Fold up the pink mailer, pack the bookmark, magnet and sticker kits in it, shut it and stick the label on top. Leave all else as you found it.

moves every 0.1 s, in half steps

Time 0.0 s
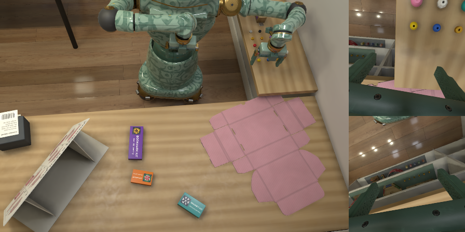C565 R525775453500600500600500497110e452722455 L625783454500600499600500497110e661756510

hold
R500494502 L500494502
R500486502e501482508 L500486502e500494500
R501472504498500500500e500468514 L500474502498500500500e500486500
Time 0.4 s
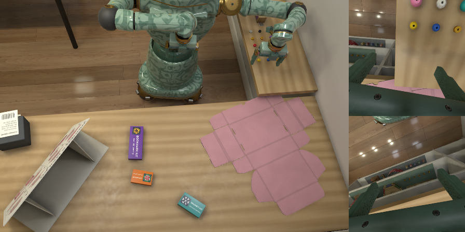C565 R525773453500600500600500497110e453721456 L625781454500600499600500497110e661756510

R499460506e501456520 L499460504e497480496
R499454504e501450522 L499452504e497470494
R498444500e502444526 L498444500e497456496
R500446502e501448522 L498446502e498452498
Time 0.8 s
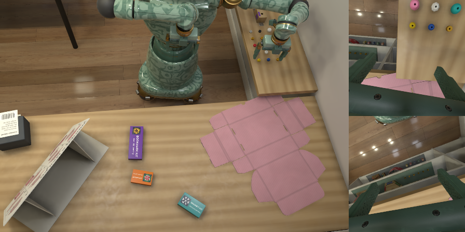C565 R525762454500600499600500497110e453710461 L625771454500600498600500497110e660749509

R500450502e503450522 L500448502e496454501
R500456500e503452520 L500454500e496458501
R498454500e501452520 L498454500e496456499
R498458500e503456518 L498458500e496460501
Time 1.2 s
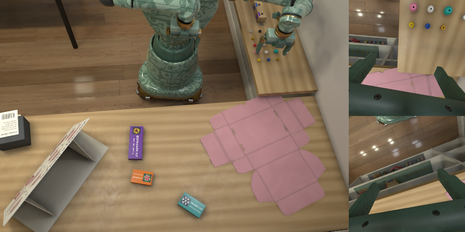C565 R525752454500600499600500497110e453700465 L625761454500600499600500497110e659739509

R498462500e502460516 L500460500e496464501
R500464502e502462514 L500464502e496464503
R500458500e502458516 L500458500e496456503
R500458500e502458514 L498458500e496456503
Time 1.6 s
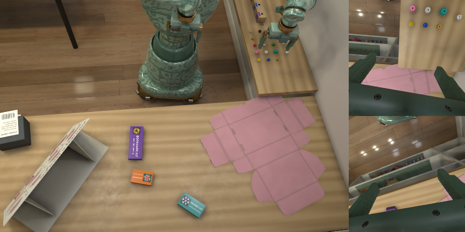C565 R525744454500600499600500497110e454691469 L625752454500600499600500497110e659731510

R500460500e504458514 L498458500e496454503
R500458500e504456516 L500456500e497452505
R500460500e502460514 L500460500e496454503
R498464500e502462512 L498464500e496458503
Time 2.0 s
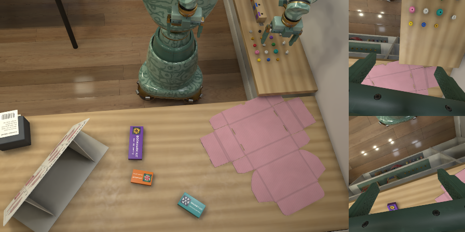C565 R525736454500600499600500497110e455682471 L625744454500600499600500497110e658721510

R498464498e504462512 L500464500500500498500e497456505
R500468500e503464510 L500468500e499458504
R500480500e503472506 L500478500500500500500e499464506
Le501478506
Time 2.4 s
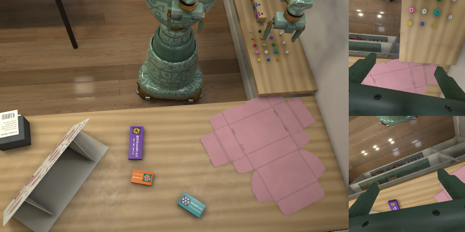C565 R525730453500600499600500497110e455674473 L625738454500600499600500497110e658712511

L500498500
hold
R500494500500500500500
L500496502500500500500
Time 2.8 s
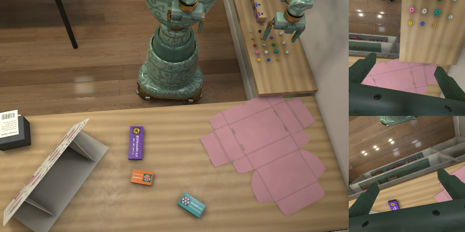C565 R525730453500600499600500497110e455674473 L625738454500600499600500497110e658711512

hold
R500500502502500500500
R505502505503500495500
R512504510507500493500e498502498
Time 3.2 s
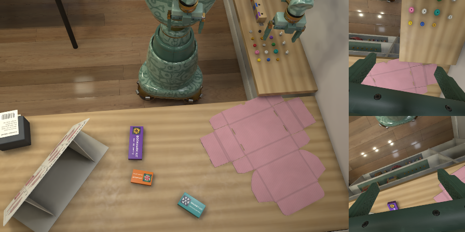C565 R525731454501600501600499497110e455675473 L625738454500600499600500497110e658711511

R519508518509500489500e500502498
R527510522512502484500e499506496
R534510527518502481500e495516493
R541508533523504477500e497516492
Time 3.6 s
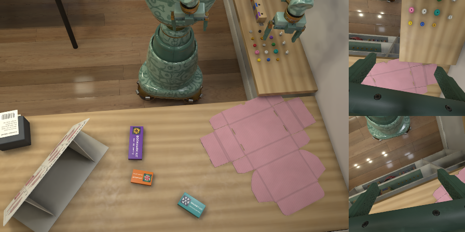C565 R531733458512599510599489495110e455676472 L625738454500600499600500497110e658711512

R550506539526508472500e497520490
R557502543530510468500e495520491
R563496544533514465500e492526489
R566486541537520462500e494526489
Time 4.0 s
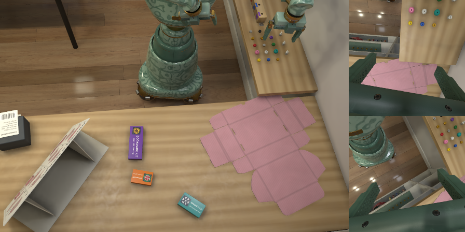C565 R544733468537587531592467481110e454681470 L625738454500600499600500497110e658711512

R570476539543526462500e494528489
R573468532547530459500e492530489
R574460520551536458500e492538487
R571452502555544462500e490536489
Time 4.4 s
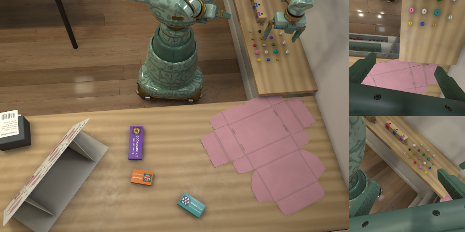C565 R560726473568558545573456447110e453687468 L625738454500600499600500497110e658711512

R566450483560550465500e490542487
R559452463562556469500e488542490
R550460442567562472500e487540492
R539474420570566478500e493544491
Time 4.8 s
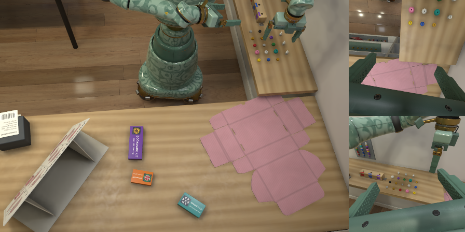C565 R572717464593523530534480408110e452695466 L625738454500600499600500497110e658711512

R526496397570570484500e491550491
R509518380571574490500e489550493
R490544372570578496500
R470576375570578506500e488548498
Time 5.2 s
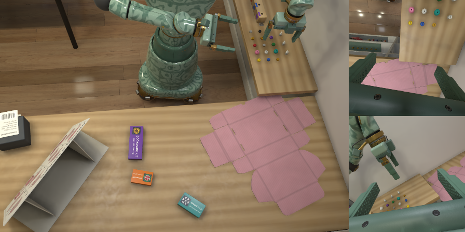C565 R574720442599513492489524404110e450705464 L625738454500600499600500497110e658711512

R452604390571576514500e493548497
R438630416572570522500e492548499
R426646446573564528500e492550501
R418650475570556535500e494546503
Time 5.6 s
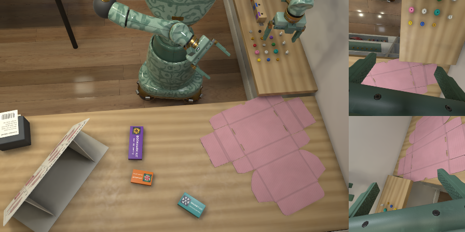C565 R560750422578546457437562452110e448715464 L625738454500600499600500497110e658711512

R413644500564548541500e496542503
R409628517555538545500e497538505
R410606523545528544500e495534505
R412582523536518543500e497528505
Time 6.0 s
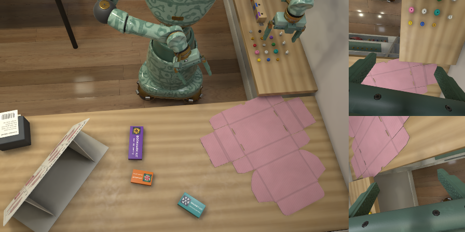C565 R542776425548580465413548493110e447723465 L625738454500600499600500497110e658711512

R414564520530510542500e497528505
R418548518526504541500e499524504
R424540521523500537500e499522504
R432532522523498533500e499520506
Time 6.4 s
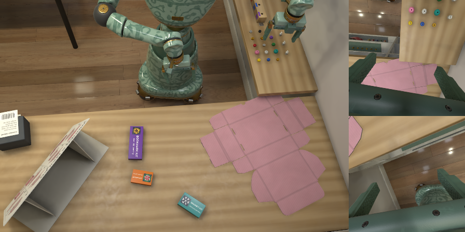C565 R525786429523595480403523501110e446729466 L625738454500600499600500497110e658711511

R438524521520496527500e497520507
R445518522518494524500e499516504
R452514521517492522500e499514504
R462510517515492518500e502510502
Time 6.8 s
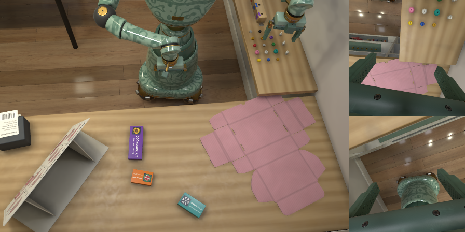C565 R514790433507600494400507499110e445733468 L625738454500600499600500497110e658711512

R469508512512494512500e500510502
R475506510509494509500e498508502
R483504508507496507500e500506502
R491500505e502504500
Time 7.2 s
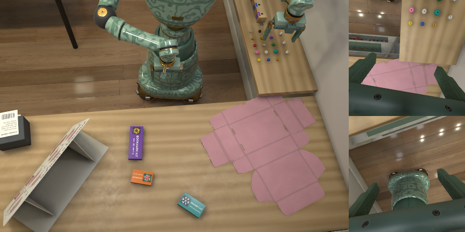C565 R510791435501600500400501495110e445734468 L625738454500600499600500497110e658711512

hold
hold
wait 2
L498502500500504500500
L493506497502512500500
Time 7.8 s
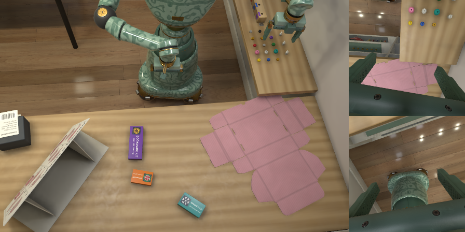C565 R510791435500600500400500495110e445735468 L624739454500600499600500495110e658711511

L487512494502520500500
R498500500 L482516490502530498500
L478522487502538498500
L474526486502546500500e491508477
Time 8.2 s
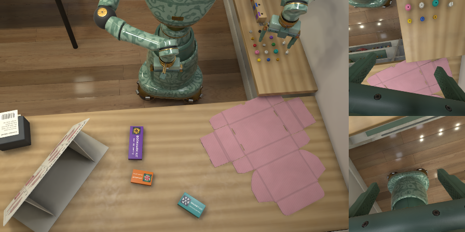C565 R509791435500600500400500495110e445735468 L620743451502600501596499471110e656713508

L469532484504554499500e488506473
L465536481504560499500e486508470
L461540481504566501500e483514468
L455544482504574501500e481518464
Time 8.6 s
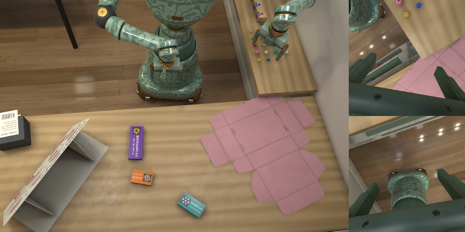C565 R509791435500600500400500495110e445734468 L613751447503600503572500431110e653715501

L451548483502580502500e481520466
L447550483502582502500e477518463
L445552485503586504500e472522461
L442554488505588503500e473526463
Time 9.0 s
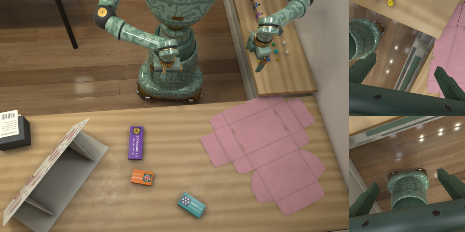C565 R509791435500600500400500495110e445734468 L602762443504600504519503402110e648719493

L440556490503590504500e471526466
L438554491503590504500e471526468
L439552495501590506500e469528470
L439552499501588506500e472528474
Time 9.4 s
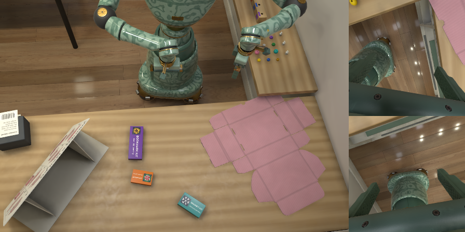C565 R509791435500600500400500495110e445735468 L589774441504600503454505411110e642725486

L442548502501584506500e470526476
L444546504501578504500e471526478
L446542504499574506500e473524482
R500500502 L449538507499568506500e476522485
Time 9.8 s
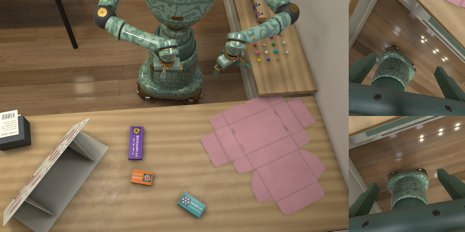C565 R509791435500600500400500495110e445735468 L577784441502600502413503451110e635731481

L454532506499560504500e478520487
L461526508499552504500e480518489
L467522507499544504500e485516492
L473516506499534504500e487512494
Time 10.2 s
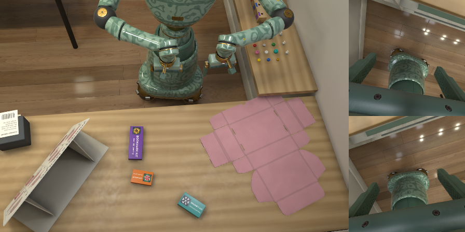C565 R509791435500600500400500495110e445735468 L569790442501600501401501486110e631735478

L482512505498524502500e492508497
L488508504498514500500
L494502503500506500500
L498500502500502500500
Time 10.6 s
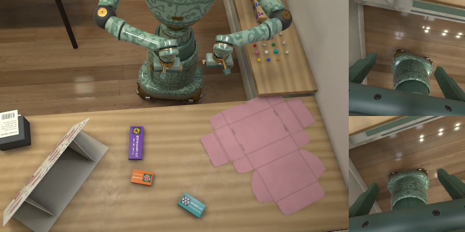C565 R509791435500600500400500495110e445735468 L566791443500600500400500495110e629736478

hold
hold
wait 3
B501500501
B503500502
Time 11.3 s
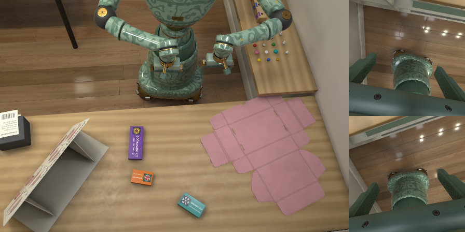C565 R510791435500600500400500495110e445735468 L567791443500600500400500495110e629736478

B506500504
B508501505
B509501507
B511501508
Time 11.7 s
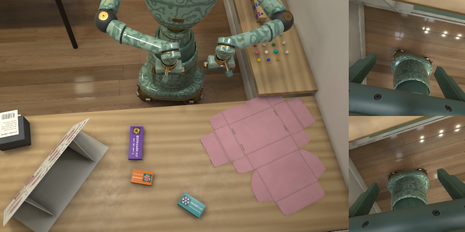C565 R512791431500600500400500494110e446735464 L569791440500600500400500493110e631736476

B513500509
B515500510
B516501511
B518501513
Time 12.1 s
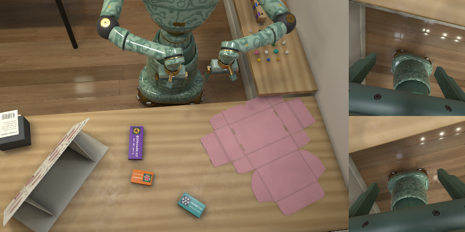C565 R516791424500600500400500491110e449735455 L572791435500600500401500490110e633736473

B520501514
B521501515
B522502515
B523502516
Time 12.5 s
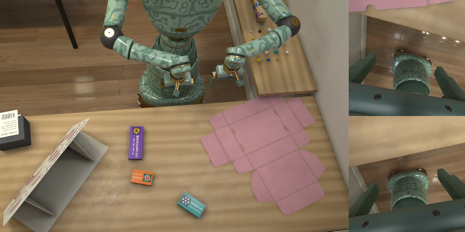C565 R522791415500600500401500486110e454735443 L578791428500600500401500486110e637736469

B524501516
B525501517
B526502518
B526502519
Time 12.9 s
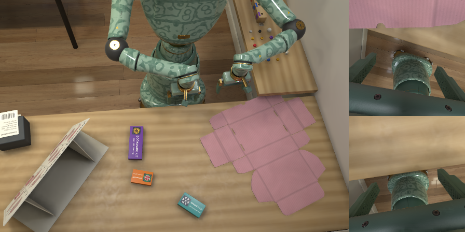C565 R530791404501600500402500481110e460735429 L585791420500600500402500480110e641736464

B526502519
B527501519
B527501518
B527502518
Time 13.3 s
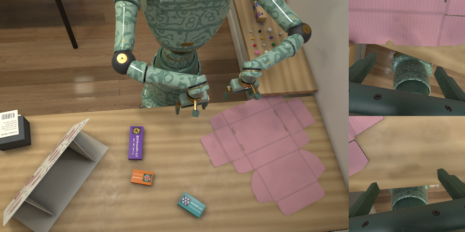C565 R538791393500600500403500475110e468735414 L593791412500600500403500475110e647736460

B527502518
B526502519
B526501519
B525501518
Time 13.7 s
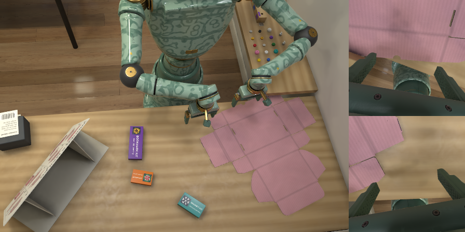C565 R548791383500600500405500470110e476735400 L601791405500600500405500470110e652736455

B524501517
B524502516
B523502515
B521501515
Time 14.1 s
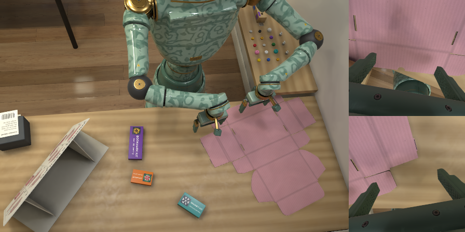C565 R556791375500600500406500466110e484735388 L608791400500600500406500466110e657736451

B520501514
B519501513
B517501512
B515501511
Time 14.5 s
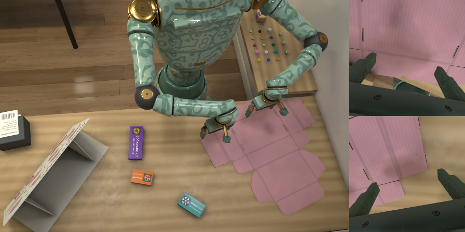C565 R563791368500600500407500462110e491735378 L614791395500600500408500462110e662736449

L500498502 B514501509
B512501508
B510500507
B508500506
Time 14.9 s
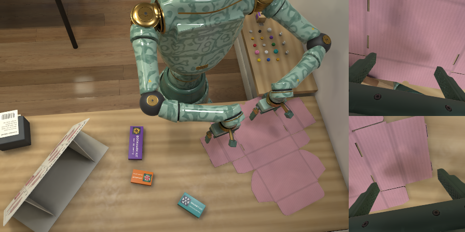C565 R568791364500600500408500460110e495735372 L618791392500600500409500460110e664736447

B506500505
B504500503
hold
hold
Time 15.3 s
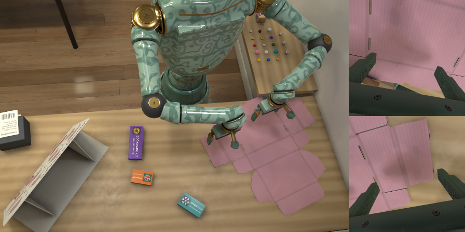C565 R569791363500600500409500459110e497735370 L620791391500600500409500459110e665736447

hold
hold
hold
R504530501500498500482 L505532503500500500482
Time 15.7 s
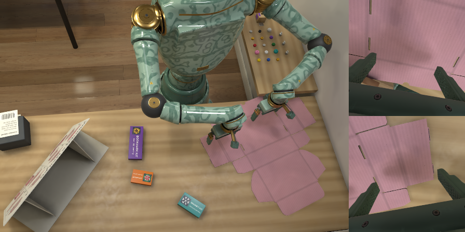C565 R569792363501600500409500459108e497735370 L620792391500600500409500459110e665736447

R508560501500498500471 L507564509500498500471
R510572503 L509574509
R508562501 L509564507
R504548501498498500500 L503550506
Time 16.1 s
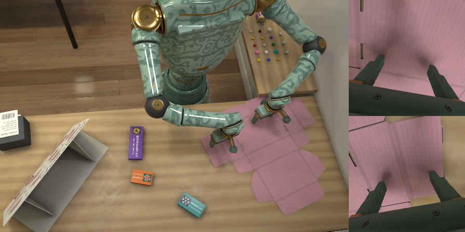C565 R572806363500600500409500458081e500743373 L622807392500600501409500458081e664743450

R502534502 L501536504
R500518502 L500518502
L500514502
hold
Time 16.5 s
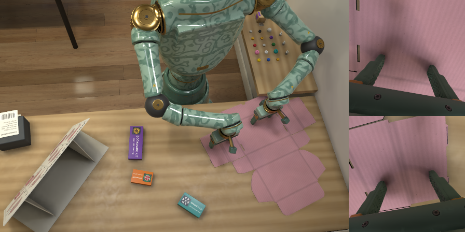C565 R572808363501600500409501458080e500745375 L622808392500600499409500458081e663745451

hold
R485508496 L487510496
R468506490500502502500 L472506488
R451506485 L455506480502502500500
R441506480501504504500 L444506476500504500500
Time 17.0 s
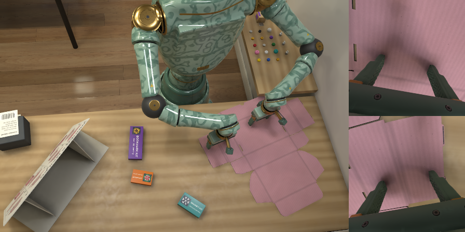C565 R569808362501600500409501458080e495745374 L619808391500600500409500458081e661746447

R434506479 L438506472500504500500
R430506478500504502500 L434506473502504500500
R424508474500504502497 L431506467502504500500
R421506473501504504500 L431506467500504500500
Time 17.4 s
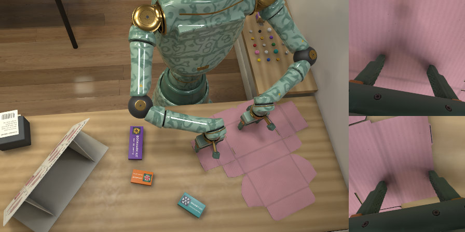C565 R554808357501600500408501461080e483744373 L604808384500600500408500461080e652747437

R424506474500504502500 L431506469500504500500
R426506476500506502500 L433506469500504500500
R523500509500498500500 L502500500500500500500
hold
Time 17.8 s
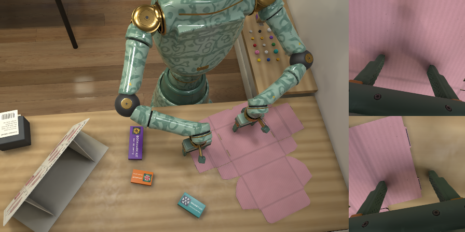C565 R545808354502600500407502463079e475743374 L600808382501600500408500462081e649748434

hold
hold
hold
R502492502500498502490 L500492500500498500488
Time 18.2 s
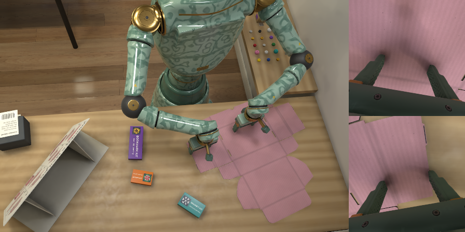C565 R549808355501600500408501462079e479744373 L600808382500600500408500462081e650748434

R504486501500496502463 L500486502500494500461
R504488501500496502500 L498486502
R502494502
L500498500
